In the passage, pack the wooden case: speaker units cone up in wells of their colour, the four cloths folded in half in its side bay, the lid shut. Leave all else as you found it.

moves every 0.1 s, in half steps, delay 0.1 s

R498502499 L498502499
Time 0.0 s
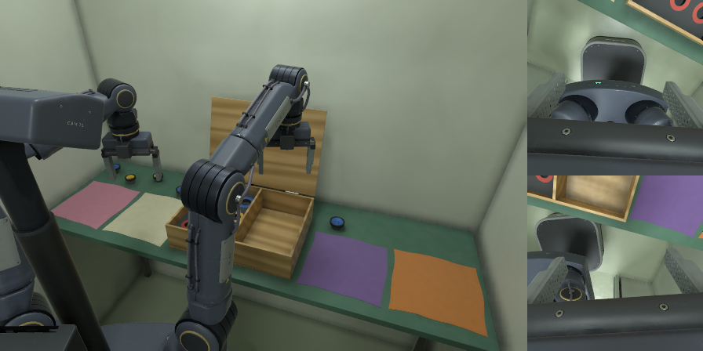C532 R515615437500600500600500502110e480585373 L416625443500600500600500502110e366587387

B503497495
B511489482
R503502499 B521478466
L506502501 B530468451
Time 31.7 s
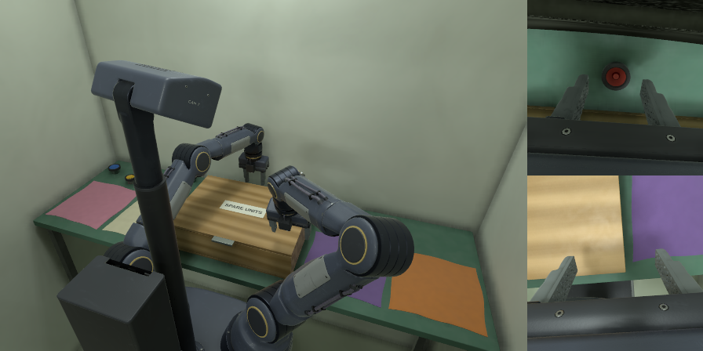C532 R519668437512594531594499467087e547596350 L492696541503600508594500467058e447627472

R468500483 L500528500
R485500491 L498518499
L498512499
hold
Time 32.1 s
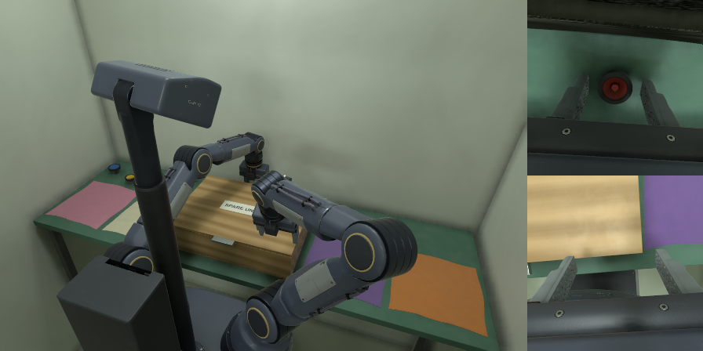C532 R512667433512594533594500467087e548597350 L492704541503600508594500467058e448629473

R498502499
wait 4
R498502499
R497502501
hold
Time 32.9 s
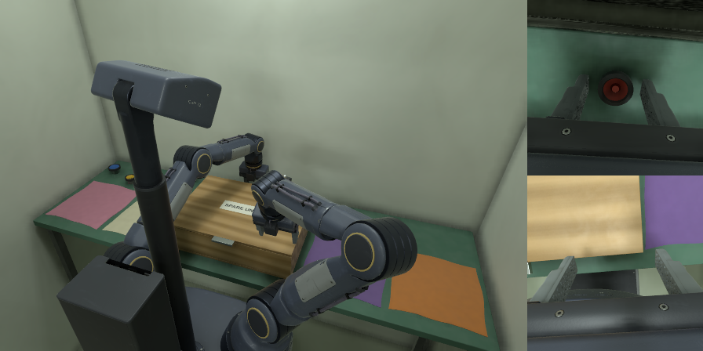C532 R512667433511594532594500467087e547597350 L492704541503600508594500467058e448629473

hold
hold
L498502499500500500494
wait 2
L501500498
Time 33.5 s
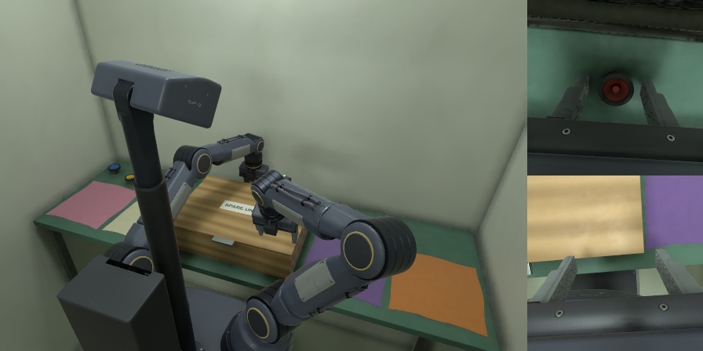C532 R512667433511594532594500467087e547597350 L492705541503600508594500467053e448629473

L501500498500500500494
hold
L498500499500500500494
hold
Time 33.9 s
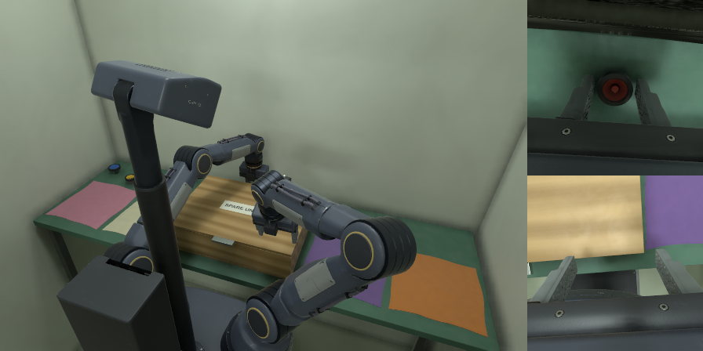C532 R512667433511594532594500467087e547597350 L492704541503600508594500467040e448629473

L498500499500500500494
hold
L500502500500500500494
hold
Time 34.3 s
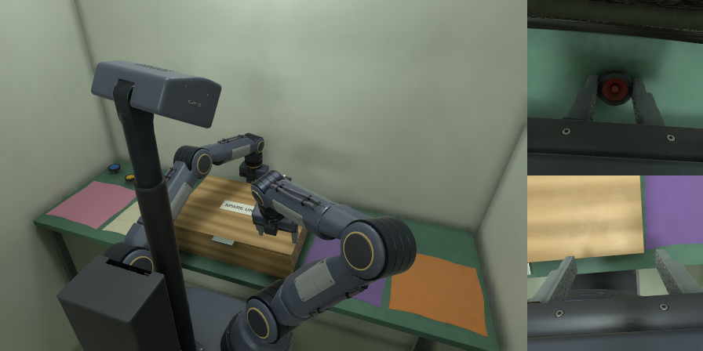C532 R512667433511594532594500467087e547597350 L492704541503600508594500467037e448629473

hold
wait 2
L498478499
L497452498
L495424497
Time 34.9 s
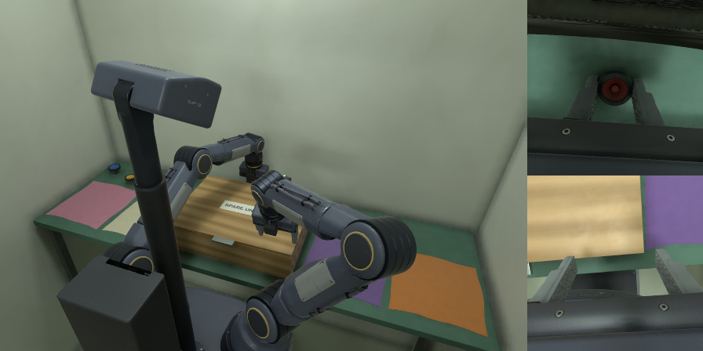C532 R512668433511594532594500467087e547597350 L492703541503600508594500467037e448629473

L495410497
L490404496
L480406497
L455422500
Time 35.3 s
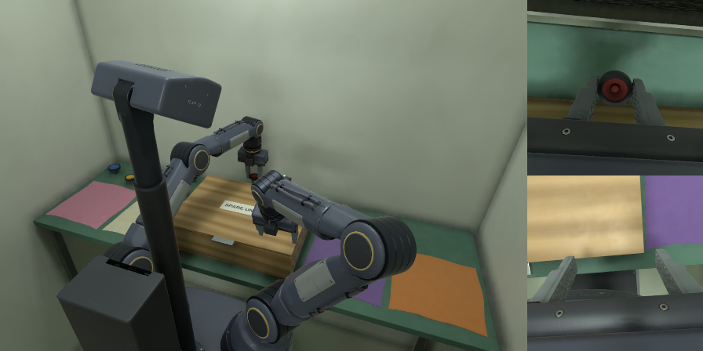C532 R512667433511594532594500467087e547597350 L491685541503600508594500467037e446624471

L431442505
L410466505
L403482505
L400490506
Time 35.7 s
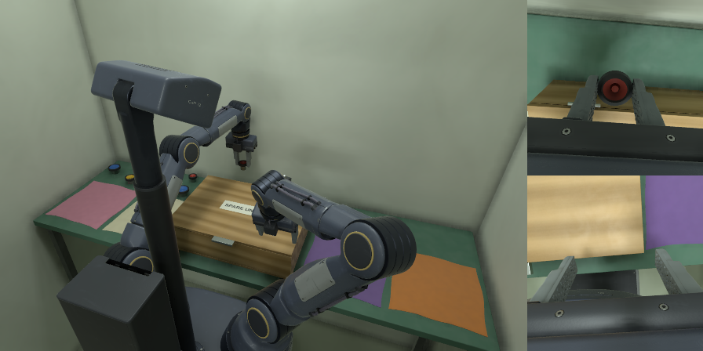C532 R512667433511594532594500467087e547597350 L478672542503600508594500467037e438617469

L403492505
L401492504
R497502498 L399492503
R480504502 L401492497
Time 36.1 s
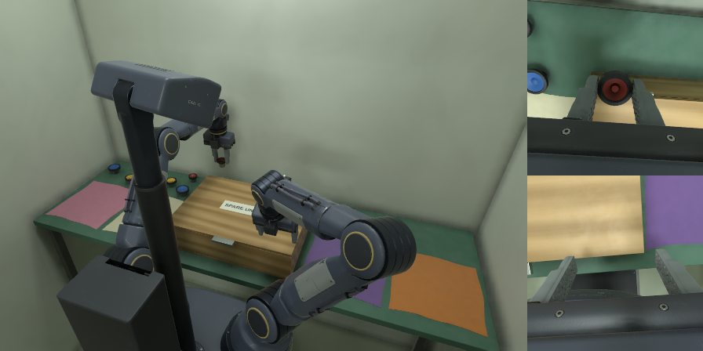C532 R512667433511594532594500467087e547597350 L457670543503600508594500467037e425610466

R459508505 L403492489
R437510510 L407496471
R422512513 L414500454
R414514513 L420502436
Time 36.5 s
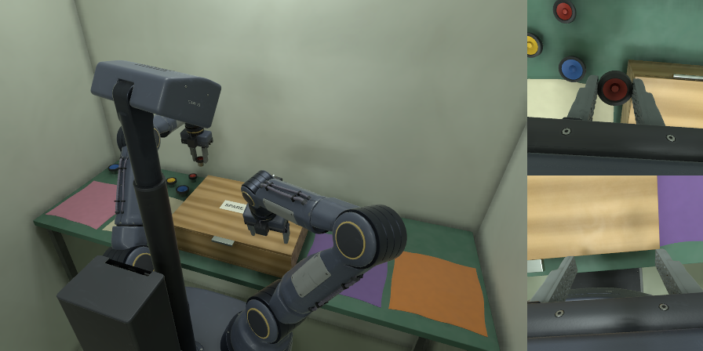C532 R504669435512594532594500467087e543593356 L437668541503600508594500467037e414604461

R414514513 L427504429
R415514516 L430504426
R418514515 L431504429
R424514512 L433504430
